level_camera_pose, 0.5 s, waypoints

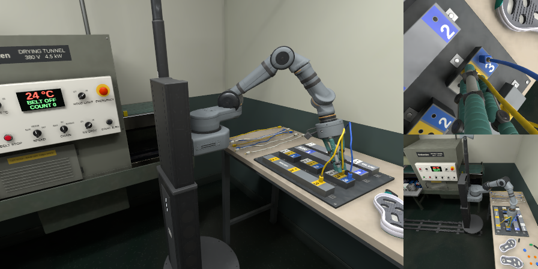R 547 469 814, 19 92 -34, 40 -39 -83, 16. Base. Camera 1385, -2 34 94, 100 5 0
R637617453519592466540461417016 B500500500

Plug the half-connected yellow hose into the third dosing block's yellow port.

R637617453519592466540461417031
